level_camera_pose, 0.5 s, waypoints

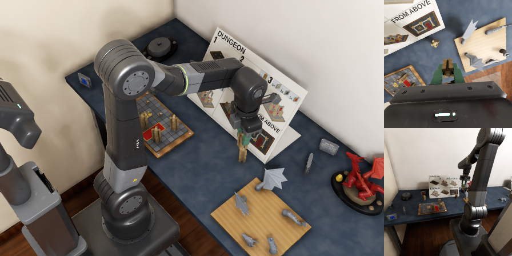R 147 1057 790, 1 100 -1, 39 -1 -92, 24. Base. Camera 1271, -1 79 62, 100 1 0
R537764448501600499539499408024 B500500500

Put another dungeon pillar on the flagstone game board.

R504768478500600500551500414000
